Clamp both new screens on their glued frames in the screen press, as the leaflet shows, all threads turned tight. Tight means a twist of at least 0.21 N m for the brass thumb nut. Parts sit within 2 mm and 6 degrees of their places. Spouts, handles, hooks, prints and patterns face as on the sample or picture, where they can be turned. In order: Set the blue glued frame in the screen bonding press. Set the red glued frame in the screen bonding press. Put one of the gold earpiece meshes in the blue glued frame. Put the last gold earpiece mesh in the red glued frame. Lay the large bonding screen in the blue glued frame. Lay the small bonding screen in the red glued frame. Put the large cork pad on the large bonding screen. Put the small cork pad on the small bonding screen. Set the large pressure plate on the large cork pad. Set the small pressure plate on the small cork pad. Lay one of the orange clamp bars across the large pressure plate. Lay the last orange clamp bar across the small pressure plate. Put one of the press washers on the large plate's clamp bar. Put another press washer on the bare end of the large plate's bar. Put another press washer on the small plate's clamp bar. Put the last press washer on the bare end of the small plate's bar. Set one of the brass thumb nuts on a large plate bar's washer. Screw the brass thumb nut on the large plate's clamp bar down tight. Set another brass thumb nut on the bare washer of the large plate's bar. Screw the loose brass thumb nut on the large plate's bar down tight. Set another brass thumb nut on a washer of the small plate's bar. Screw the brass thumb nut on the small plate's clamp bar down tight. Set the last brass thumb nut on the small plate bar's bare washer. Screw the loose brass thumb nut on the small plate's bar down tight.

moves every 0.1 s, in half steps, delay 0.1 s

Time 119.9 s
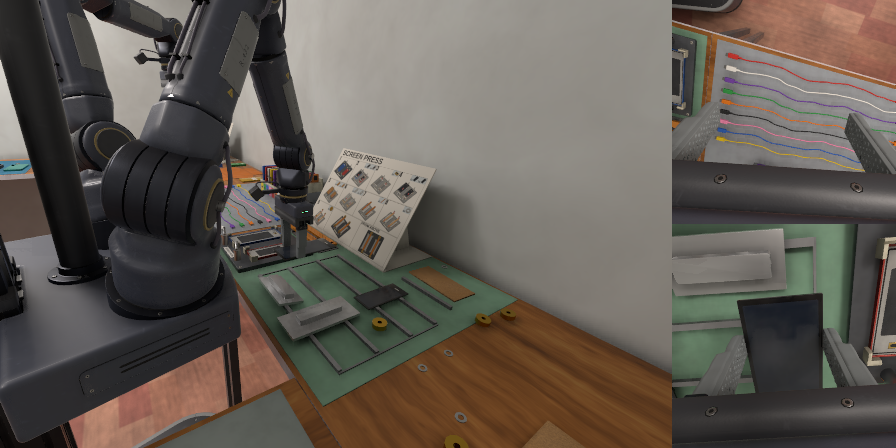C520 R476584428500600499443501582067e464458391 L377513513500600500430500571110e359448437

R407486565
R414488575
R420488580
R426486588
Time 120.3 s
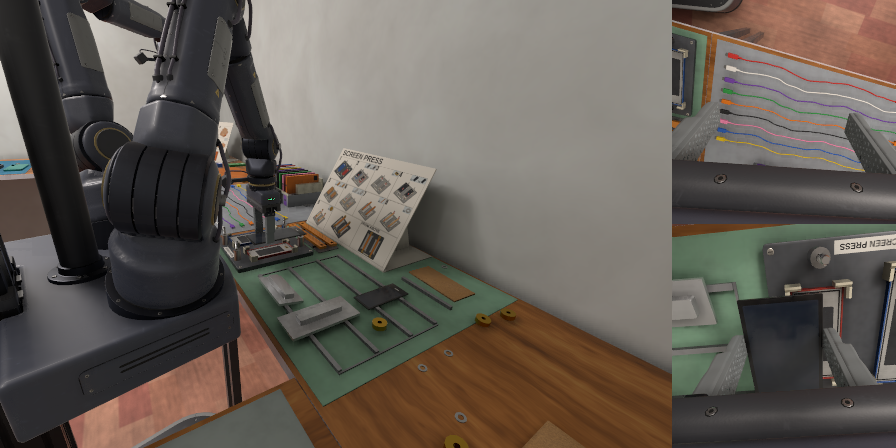C520 R456582442501600500444500583067e449460396 L377513513500600500430500571110e359448437

R437488589
R443498591e460548544
R452514581e466554546
R467536558e478554545
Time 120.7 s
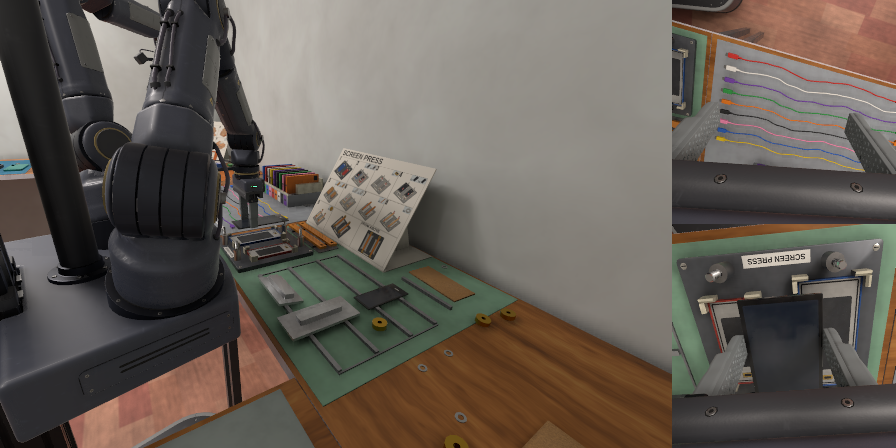C520 R442580462500600500444501583067e440468405 L377513513500600500430500571110e359448437

R482550535e488550541
R493548516e493538528
R498534504e497524518
R500514498e500510508
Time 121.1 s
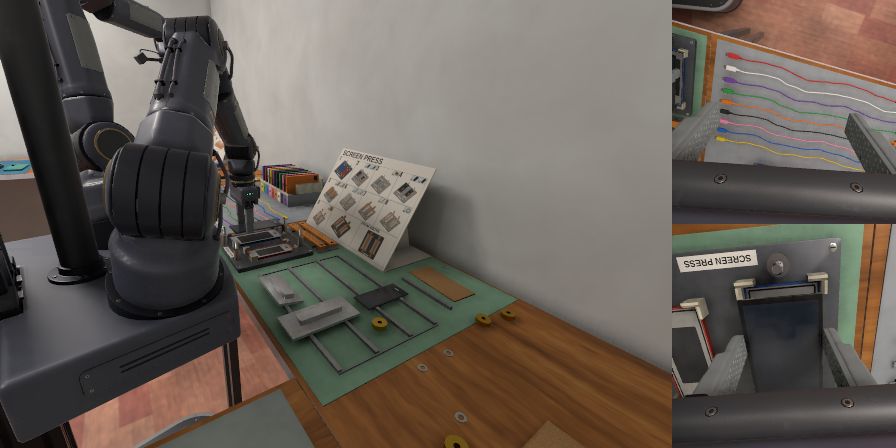C520 R437589471500600500444500583067e437478413 L377513513500600500430500571110e359448437

Re500504504
hold
hold
R500512496
R500524496500500502500
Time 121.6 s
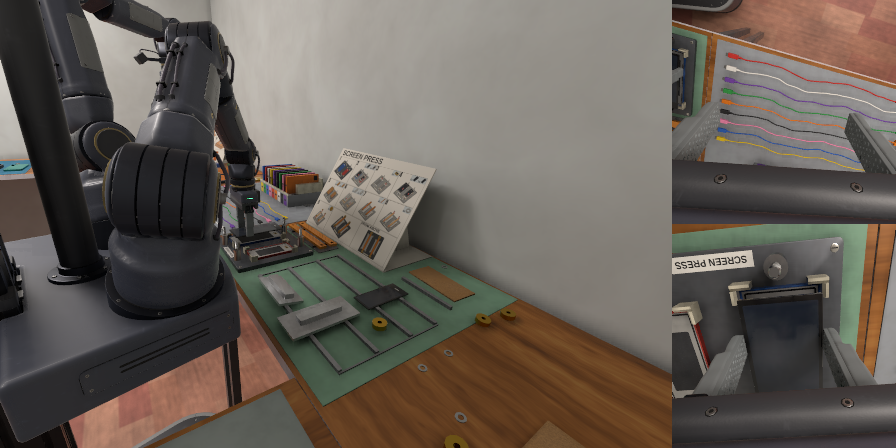C520 R437591471500600500444500583067e437479414 L377513513500600500430500571110e359448437

R500524496
R500518498
hold
R500502498
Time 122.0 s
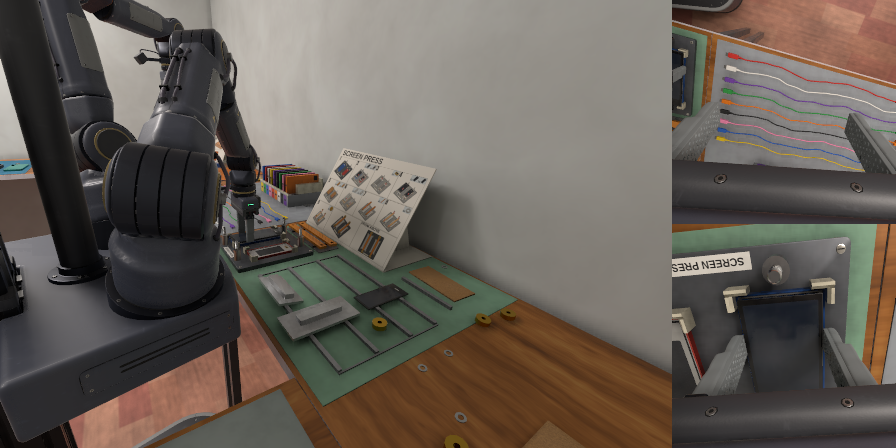C520 R437596471499600500444500583067e437482416 L377513513500600500430500571110e359448437

hold
hold
R500498498500500500510
R500498498500500500508
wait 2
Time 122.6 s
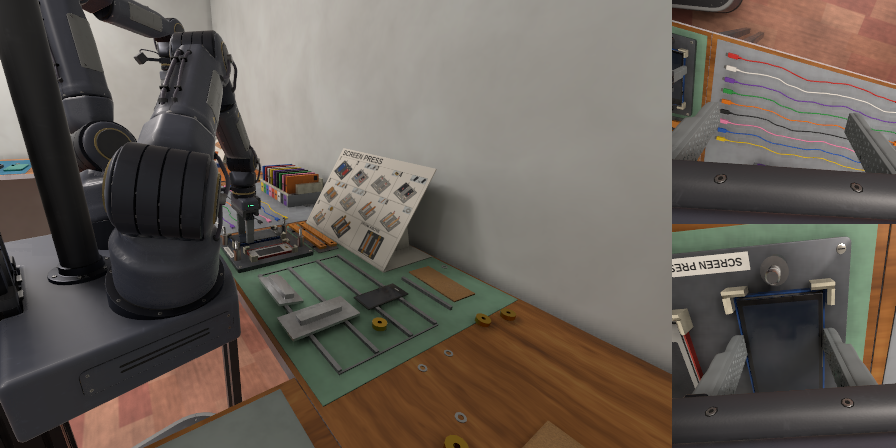C520 R437597471499600500444500583067e437482416 L377513513500600500430500571110e359448437

hold
hold
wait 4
R500488496
R502472496500500500491
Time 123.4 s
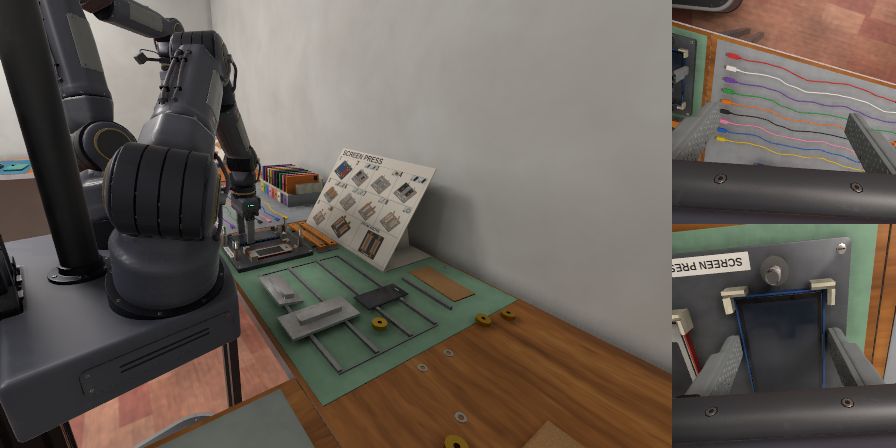C520 R437597471499600500444500583075e437482416 L377513513500600500430500571110e359448437

R511448489
R525436481
R548444461
R571462446
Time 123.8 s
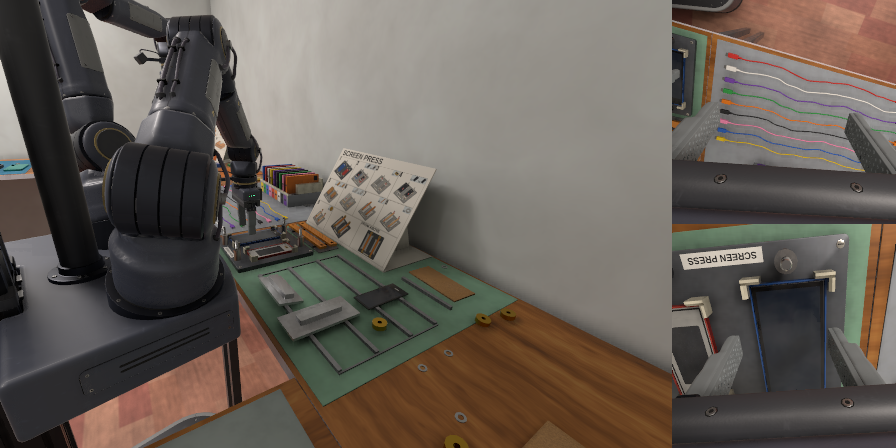C520 R439587469499600500444500583071e439475411 L377513513500600500430500571110e359448437

R587484435
R594500429
R594508427
R598510427500500498500
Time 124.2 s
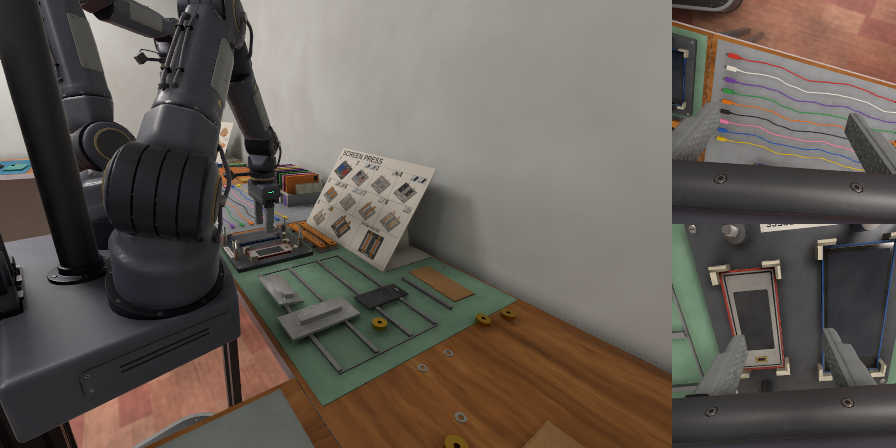C520 R456583457499600500444499583066e450466404 L377513513500600500430500571110e359448437

R598508427
R598508425
R596508427
R596508427
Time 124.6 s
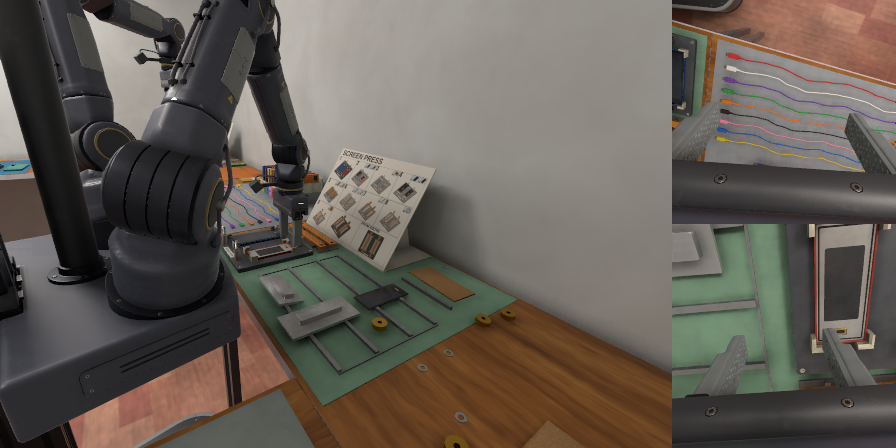C520 R477585441500600500444500583066e463462398 L377513513500600500430500571110e359448437

R596508425
R596508425
R598508427
R596508429
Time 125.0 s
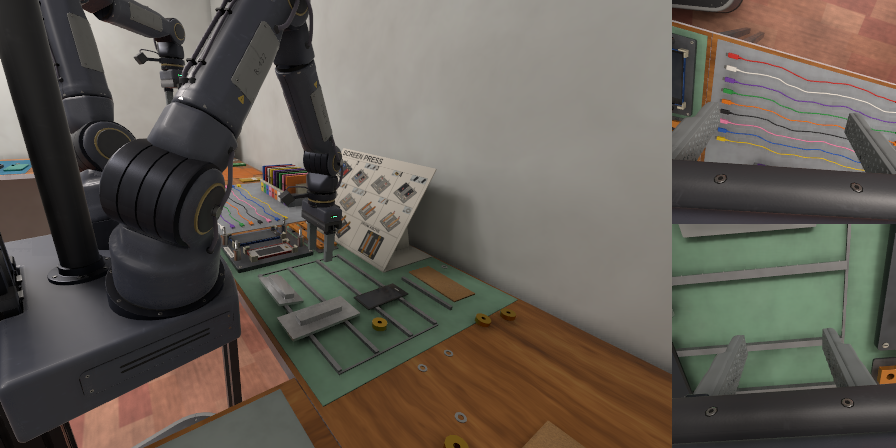C520 R498587426500600500444500583066e478461390 L377513513500600500430500571110e359448437

R596510427
R592510429
R585512436
R573516444
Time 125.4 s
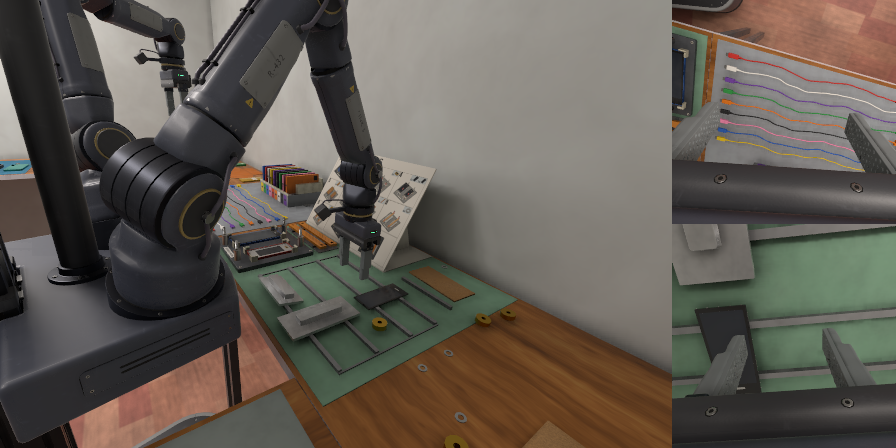C520 R518589411500600500444500583066e492463381 L377513513500600500430500571110e359448437

R546520464
R523520481
R508512494
R502504498
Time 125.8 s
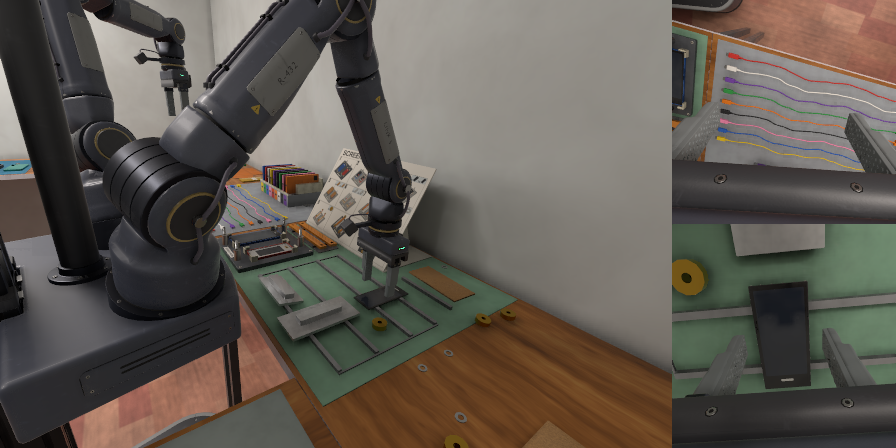C520 R529593402500600500444500583066e500467377 L377513513500600500430500571110e359448437

hold
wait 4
R498498500
hold
hold
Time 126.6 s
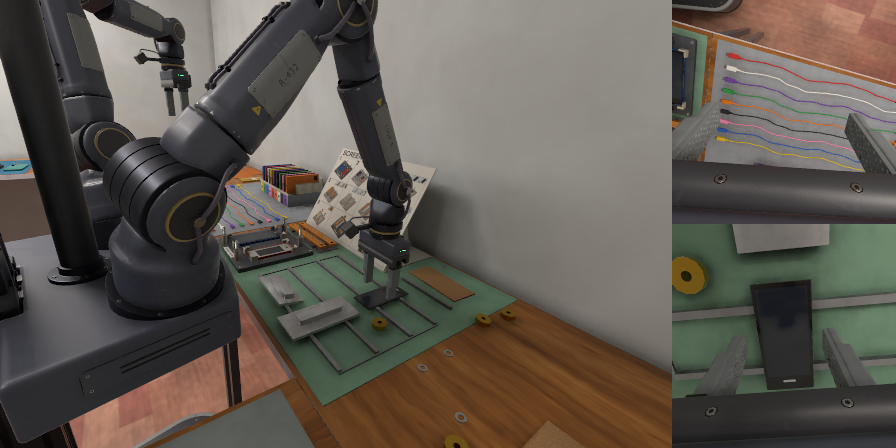C520 R529594402500600500444500583066e500467377 L377513513500600500430500571110e359448437

hold
R504512502
R508524506
R508526506
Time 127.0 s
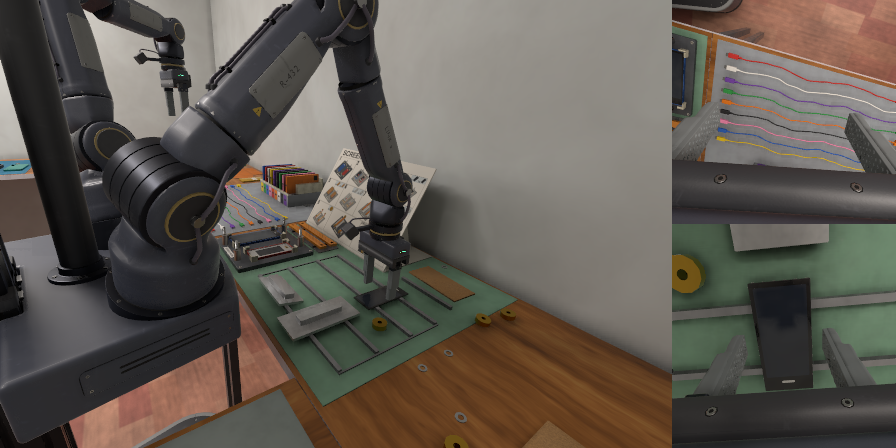C520 R530596403500600500444500583066e500468378 L377513513500600500430500571110e359448437

R504520502
R500512498
hold
hold
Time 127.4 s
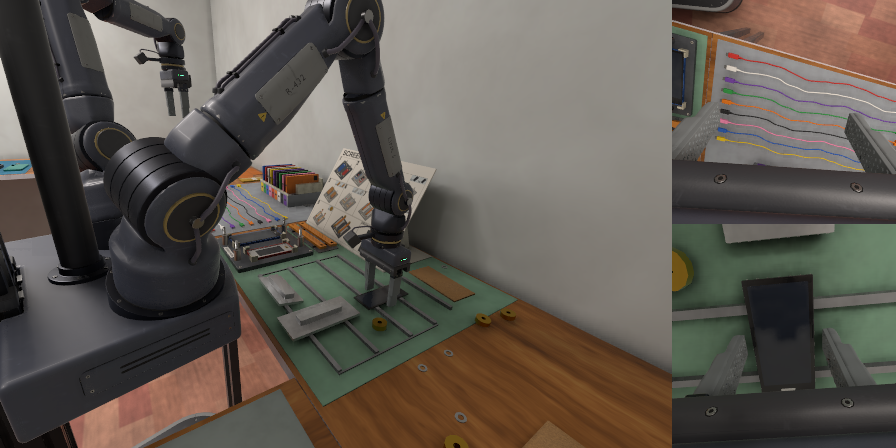C520 R531600403500600500444500583066e503471380 L377513513500600500430500571110e359448437

R498498498500500500483
hold
hold
hold
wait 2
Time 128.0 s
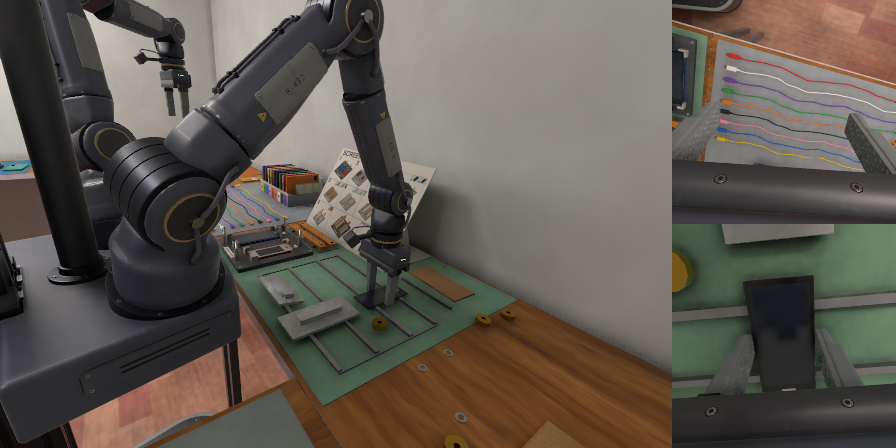C520 R530600403500600500444500583053e503471380 L377513513500600500430500571110e359448437

hold
R500500498500500500494
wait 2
R498488500
R494474502
R477458513
R455450526
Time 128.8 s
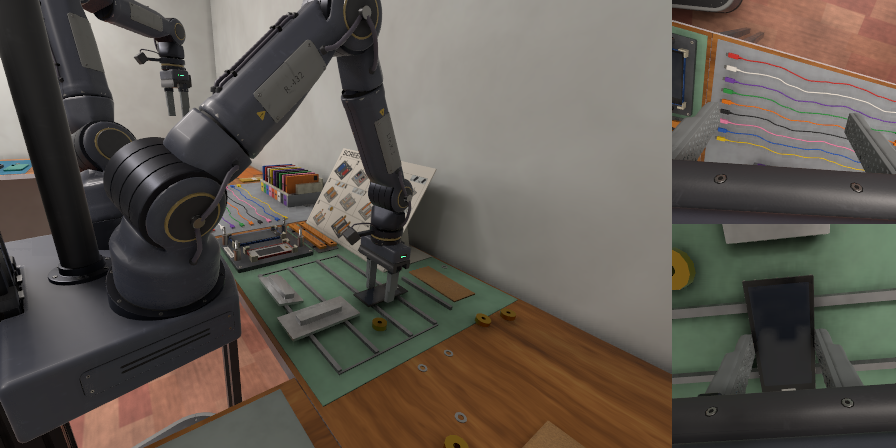C520 R530597404500600500444500583053e501470380 L377513513500600500430500571110e359448437

R430456544
R411470555500500500500
R405482561e432484542
R403486563
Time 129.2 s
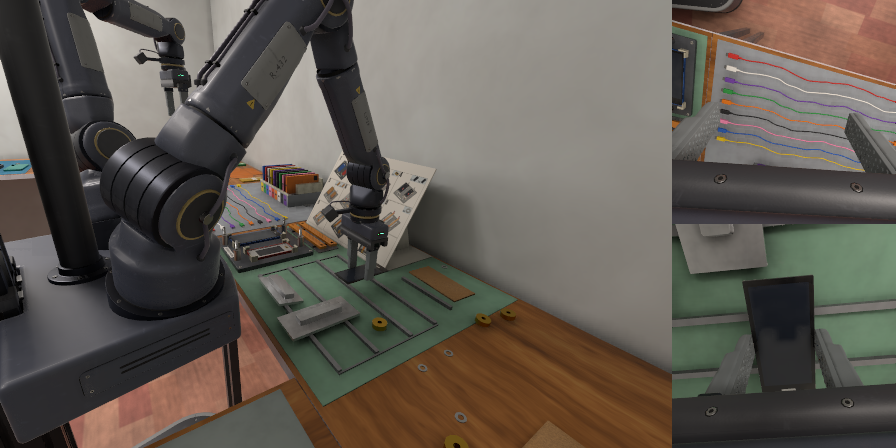C520 R517589413500600500444500583053e490463382 L377513513500600500430500571110e359448437

R399486563
R403486561
R405488561
R401488563
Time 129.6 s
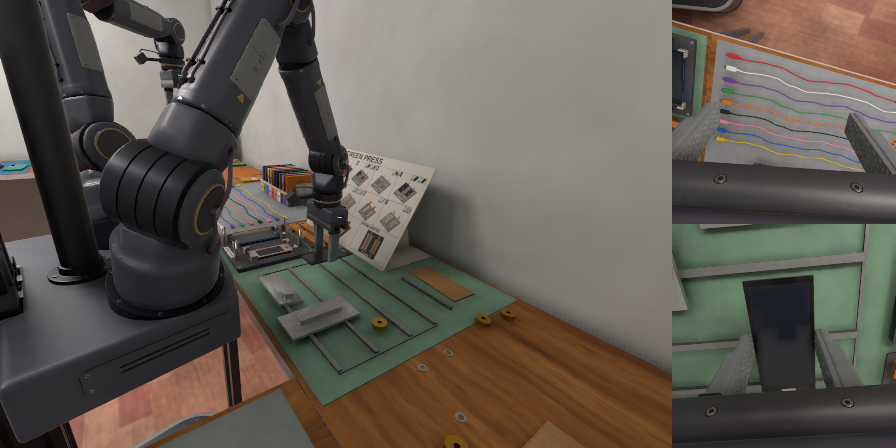C520 R496586427500600500444500583053e475461391 L377513513500600500430500571110e359448437

R401488561
R403488561
R405492561
R409500559
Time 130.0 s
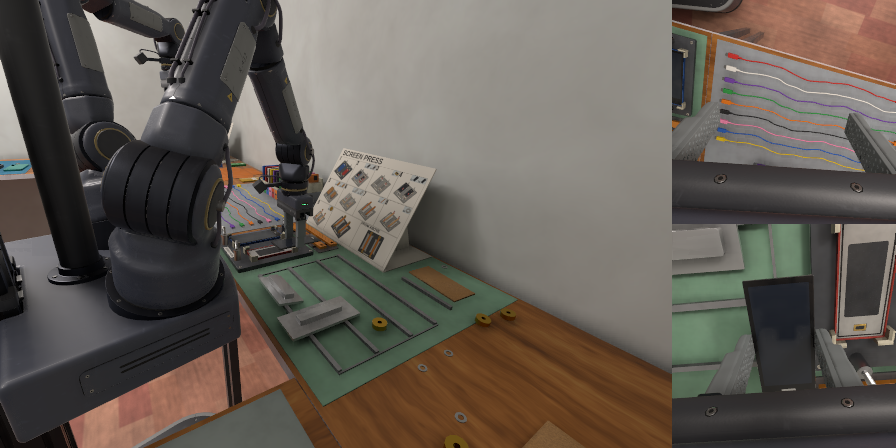C520 R475584440500600500444500583053e461461397 L377513513500600500430500571110e359448437

R430520544
R448538531
R475540515
R490532505
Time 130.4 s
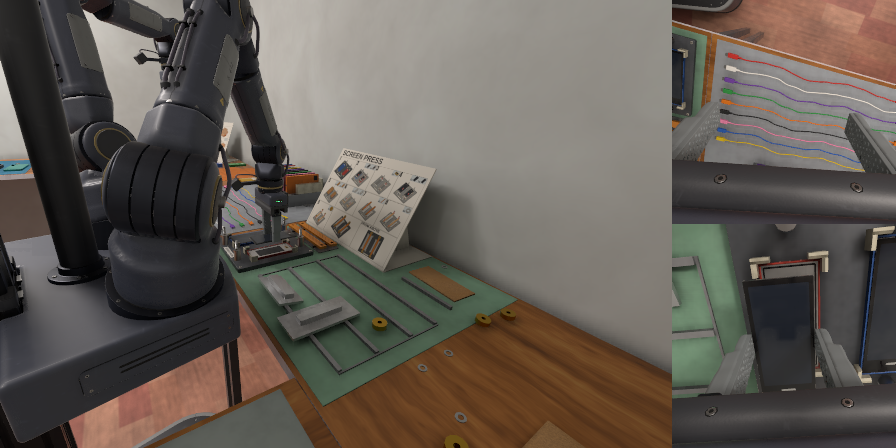C520 R460588451500600500444500583053e451467404 L377513513500600500430500571110e359448437

R500516498
hold
hold
hold
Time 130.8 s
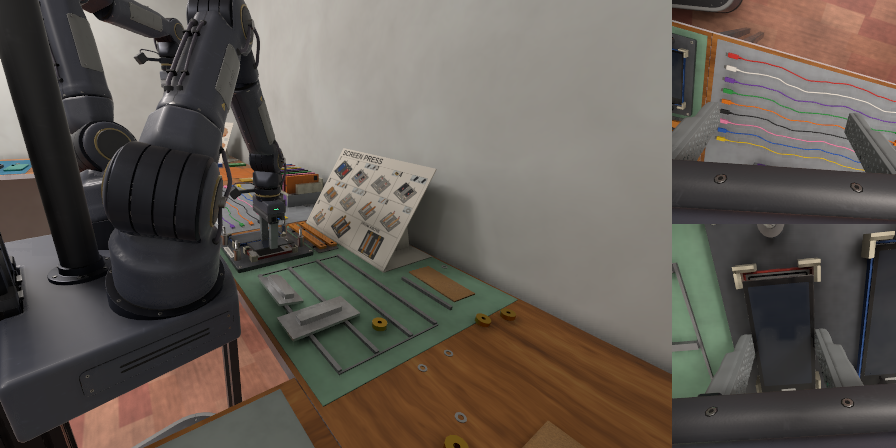C520 R458592452500600500444500583053e451469407 L377513513500600500430500571110e359448437

hold
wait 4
R500510496
R500522496
R502524496
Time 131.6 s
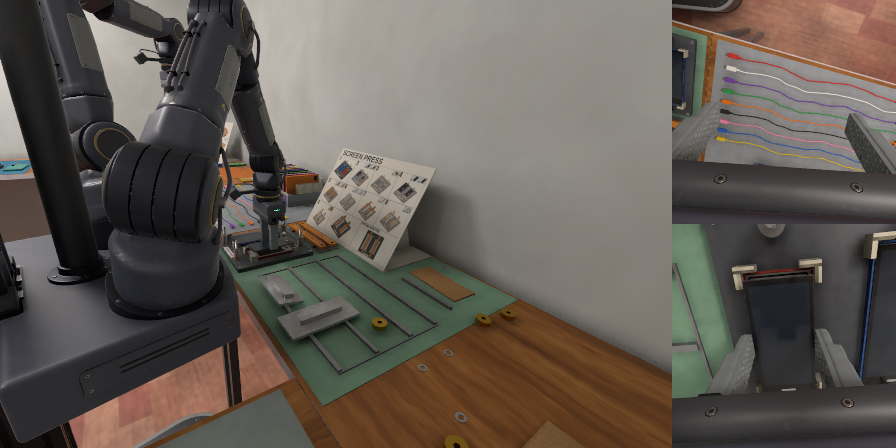C520 R459593452500600500444500583053e451470407 L377513513500600500430500571110e359448437

R500516498
R500508498
R500502498
hold
